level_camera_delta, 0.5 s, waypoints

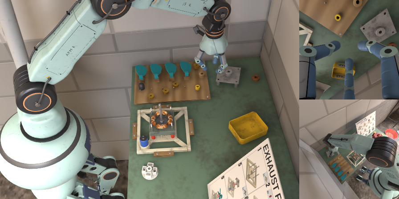R 137 899 889, 0 100 -1, 99 0 11, 39, tips 0 -27 146, 23 14 146, -24 14 146. Base. Camera 1035, -8 77 64, 99 10 0

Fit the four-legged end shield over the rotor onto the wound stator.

R567546557501500499501t500500500i501500500m500500500 B500500500
